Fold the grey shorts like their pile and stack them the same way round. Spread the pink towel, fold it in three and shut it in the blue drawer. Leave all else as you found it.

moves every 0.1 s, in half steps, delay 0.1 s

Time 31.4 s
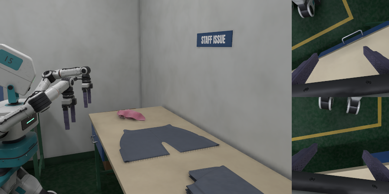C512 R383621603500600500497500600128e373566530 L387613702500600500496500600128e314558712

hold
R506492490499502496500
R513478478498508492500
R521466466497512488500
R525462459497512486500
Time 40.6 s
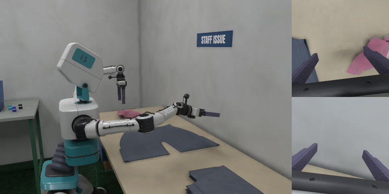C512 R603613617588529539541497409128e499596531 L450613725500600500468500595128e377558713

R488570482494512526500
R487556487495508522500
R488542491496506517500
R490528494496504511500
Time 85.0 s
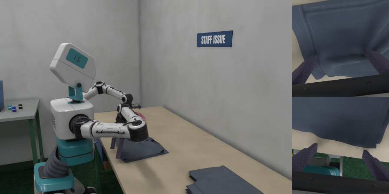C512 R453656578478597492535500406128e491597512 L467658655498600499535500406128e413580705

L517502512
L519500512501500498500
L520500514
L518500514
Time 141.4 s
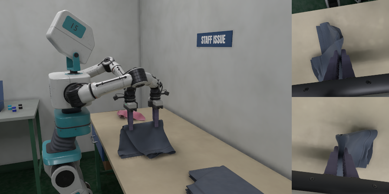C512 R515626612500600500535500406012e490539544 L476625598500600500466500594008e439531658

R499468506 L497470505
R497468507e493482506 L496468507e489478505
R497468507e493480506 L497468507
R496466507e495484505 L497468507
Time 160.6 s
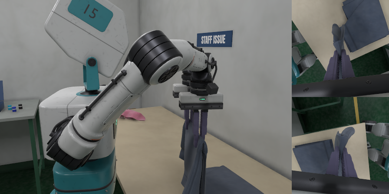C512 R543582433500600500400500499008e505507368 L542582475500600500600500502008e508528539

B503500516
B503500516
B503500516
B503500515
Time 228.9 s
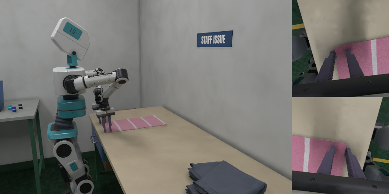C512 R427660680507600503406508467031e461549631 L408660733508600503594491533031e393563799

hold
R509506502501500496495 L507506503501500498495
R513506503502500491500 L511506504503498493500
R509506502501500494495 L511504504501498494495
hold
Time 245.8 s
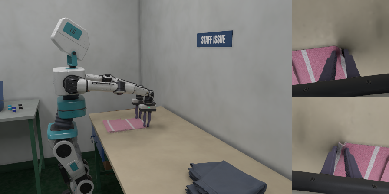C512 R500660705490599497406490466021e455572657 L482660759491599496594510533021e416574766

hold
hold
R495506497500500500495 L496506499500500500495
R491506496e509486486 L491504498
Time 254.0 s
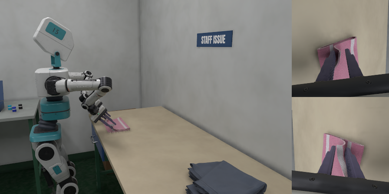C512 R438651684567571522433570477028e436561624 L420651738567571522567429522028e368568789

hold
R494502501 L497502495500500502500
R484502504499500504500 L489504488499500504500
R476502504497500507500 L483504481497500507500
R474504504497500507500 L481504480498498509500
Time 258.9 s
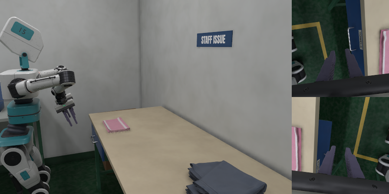C512 R369638659532594511412534468028e388546593 L350638713533594512588465531028e316554776

hold
hold
hold
hold
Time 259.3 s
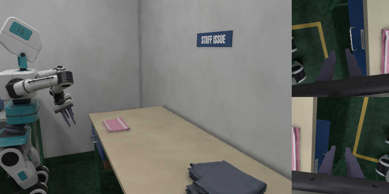C512 R368638658532594511411534468028e384546592 L349638712532594512589466531028e313554775

hold
hold
L504516509497502497504
L510532518496504491500
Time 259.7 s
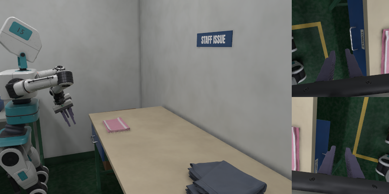C512 R368638658532594511411534468028e384546592 L350639713533594511588465531028e311555776

L514542525493506489500
L517546527491506488500
L519552528491506488500
L521554528492508485500
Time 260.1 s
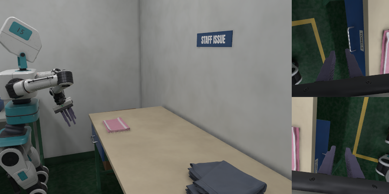C512 R368638658532594511411534468028e384546592 L352648718541591505587460530028e303561781

L522556526492508483500
L524558525490508484500
L530558522490508484500
L533558517490508484500e478530503
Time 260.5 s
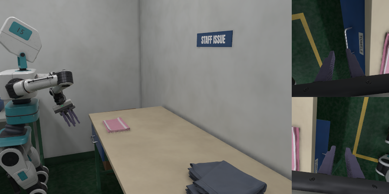C512 R368638658532594511411534468028e384546592 L358661724551586496583452527032e292569786

L537554510490508484500e489532498
L542550504490508484500e493538496
L543548498490508484500e500540492
L544546494490508484500
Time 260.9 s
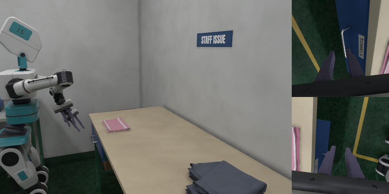C512 R368638658532594511412534468028e384546592 L368675726562577485578443526032e289579785

L545540489491506486500
L542536488491506488500
L538530487493506489500
L530526489496504491500
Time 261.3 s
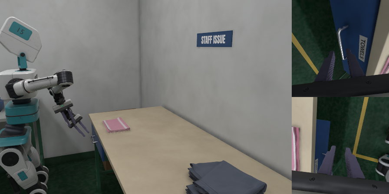C512 R368638658532594511411534468028e384546592 L376683724567571477574438526032e290587782

L519514493497502495500
hold
hold
hold
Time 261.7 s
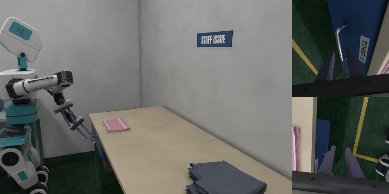C512 R368638658532594511411534468028e384546592 L379685722569568475573436526032e291592780

L506506499
L514514497
L519520493
L522520491
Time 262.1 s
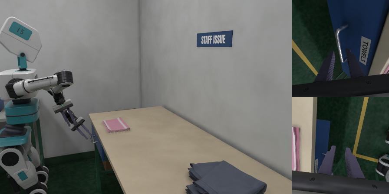C512 R368638658532594511411534468028e384546592 L381687722569568475572436526032e292593779

L523520493
L523520493
L519520492
L515516492
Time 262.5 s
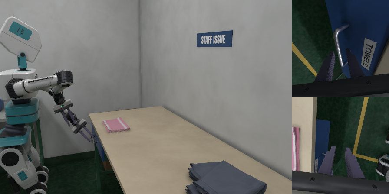C512 R368638658532594511411534468028e384546592 L386692720569568475572436526032e296597775

L507508496
L502502501
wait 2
L500500500500500500495
hold
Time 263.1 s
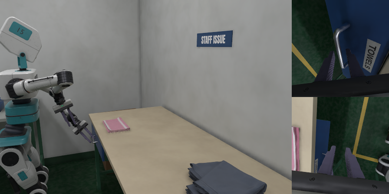C512 R368638658532594511411534468028e384546592 L388694719569568475572436526032e298599773

hold
hold
hold
L500500500500500500495
hold
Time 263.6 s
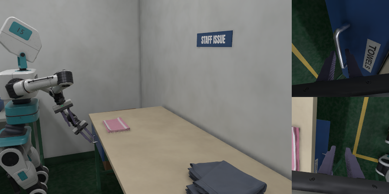C512 R368638658532594511411534468028e384546592 L388694719569568475572436526022e298599773

L500500500500500500495
hold
L500500500500500500495
hold
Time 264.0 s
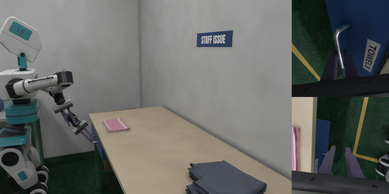C512 R368638658532594511411534468028e384546592 L388694719569568475573436526012e298599773

L502500500500500498497
hold
L500500500500500500497
L500500500500500500497
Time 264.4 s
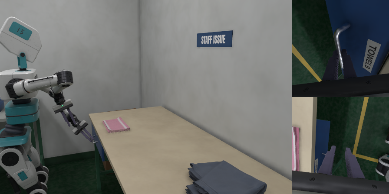C512 R368638658532594511411534468028e384546592 L388694719569567475572436527012e297600773

L500500500502500500497
L502500500502500500497
L502500500500500500505
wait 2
L493500496500500502500
L484500493499500504500
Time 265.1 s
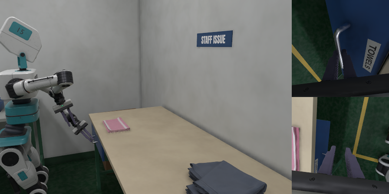C512 R368638658532594511411534468028e384546592 L388694719570567475572436526012e297600773

L475500489499502504500
L471500488499502504500
L471500488499502504500
L477500491499502504500
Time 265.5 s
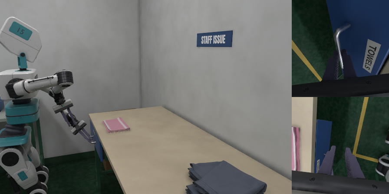C512 R368638658532594511411534468028e384546592 L383694718568569475573438527012e295599774

L486500495
hold
hold
L486500495499502502500
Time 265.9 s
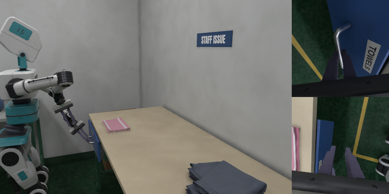C512 R368638658532594511411534468028e384546592 L381694717567570475574439527012e295599775

L477500491
L471500488499500504500
L468500487499500506500e499490506
L466500487497502507500e499488506
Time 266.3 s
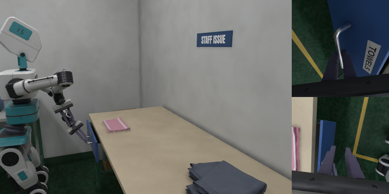C512 R368638658532594511411534468028e384546592 L376694715565571474576441528012e293598776

L466500485497502505500e496490507
L464500486497502505500e491496506
L461502484497502507500
L459502485497500507500
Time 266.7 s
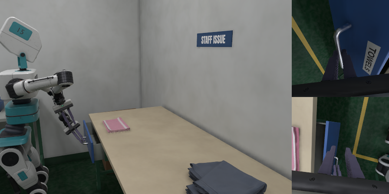C512 R368638658532594511411534468028e384546592 L368694712562573473578444529012e291597777

L457502483497500507500
L457502483497502507500
L459502485497502507500
L459502485498502509500
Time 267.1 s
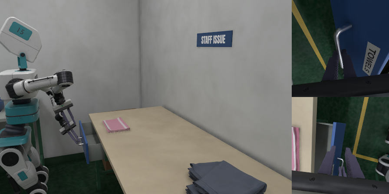C512 R368638658532594511411534468028e384546592 L359694709559575471580448529012e288597778

L459502483498500509500
L459502485499500506500
L459502485499502506500
L461502484497502507500
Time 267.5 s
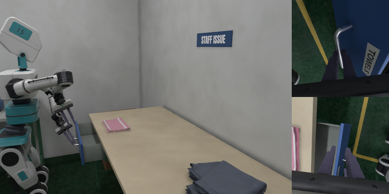C512 R368638658532594511411534468028e384546592 L351694706556577471582452530012e285597779

L464502486497502507500
L466502485497502507500
L468502487e500496502
L471502488499502504500e502498500
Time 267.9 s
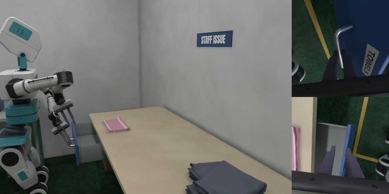C512 R368638658532594511411534468028e384546592 L343694703553579469584455531012e283597780

L477502489499500506500
L486502493
hold
L500502498
